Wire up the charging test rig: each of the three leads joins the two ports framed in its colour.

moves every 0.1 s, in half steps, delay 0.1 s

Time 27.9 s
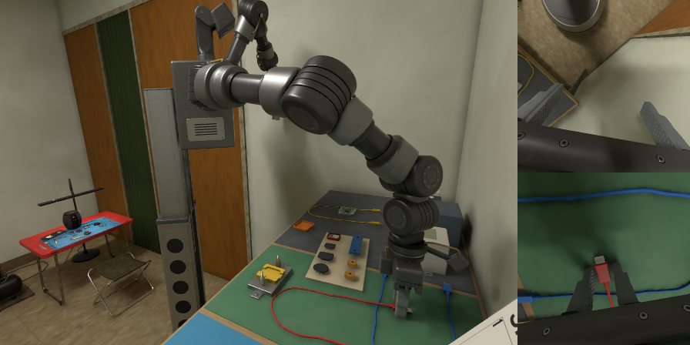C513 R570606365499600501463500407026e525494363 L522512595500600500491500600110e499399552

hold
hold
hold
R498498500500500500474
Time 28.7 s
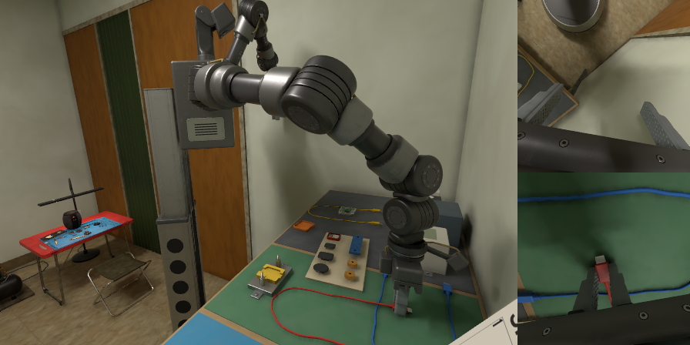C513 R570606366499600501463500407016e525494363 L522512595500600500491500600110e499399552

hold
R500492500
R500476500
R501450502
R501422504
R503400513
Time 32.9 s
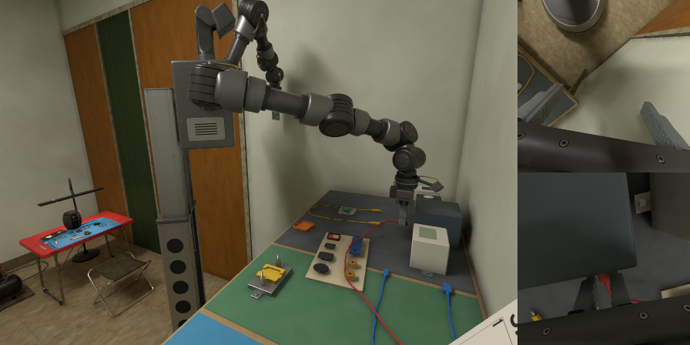C513 R616596448500600501447500415016e557505445 L522512595500600500491500600110e499399552

hold
R502500500
R507502498
R511500497
R512500493
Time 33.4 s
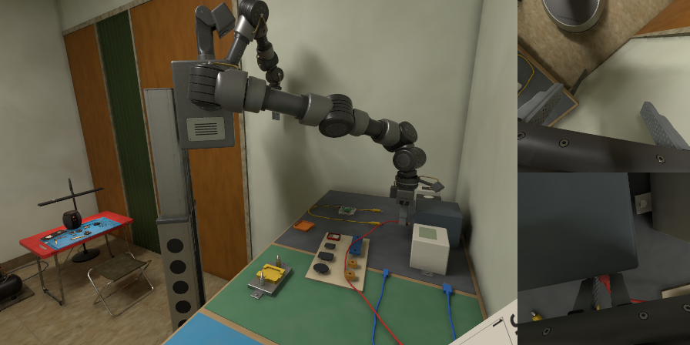C513 R617596448500600500447500415016e557506446 L522512595500600500491500600110e499399552

R512500493500500498500
R515500489
R519500488499500496500e502498492
R522500485497500495500e508478477
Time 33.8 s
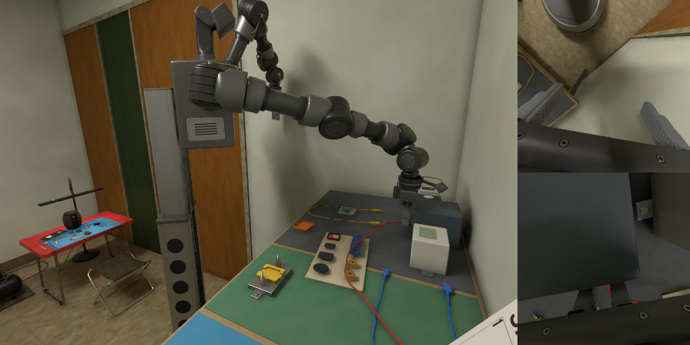C513 R619596447499600501447501415016e556507446 L522512595500600500491500600110e499399552

R522500485498500493500e511470472
Re509480482
hold
hold
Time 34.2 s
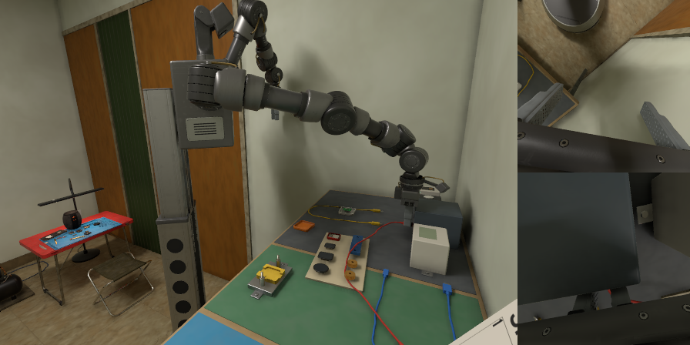C513 R620596447500600501448501415016e558503443 L522512596500600500491500600110e499399552

R515498489
hold
hold
R507498496499502498500
R502498500500502500500
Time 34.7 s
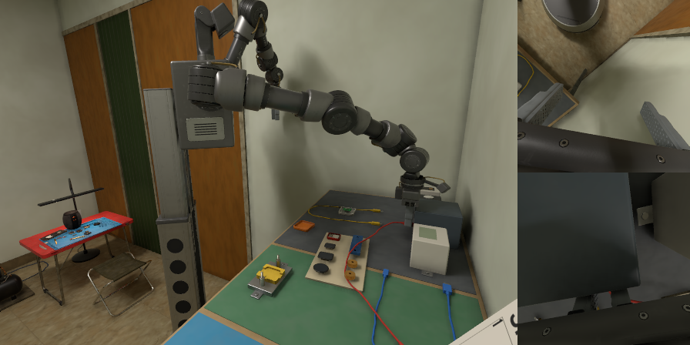C513 R620596446501600501447501415016e558503442 L522512596500600500491500600110e499399552

R500498500e498506508
R500498502500500500515e497510512
hold
hold
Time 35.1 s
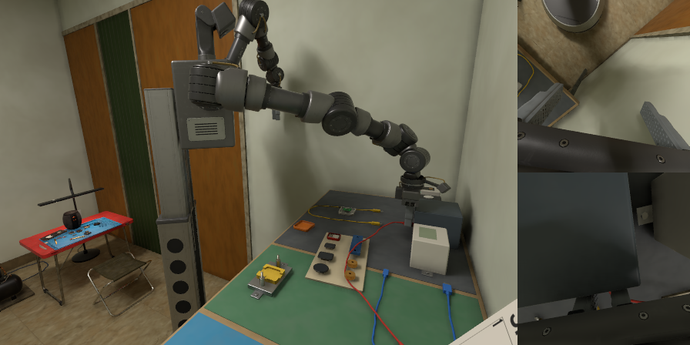C513 R620596447500600501447501415027e557504444 L522512595500600500491500600110e499399552

R498500500
R499498498
R500486498e502494500
R498470500500498500500e509474490
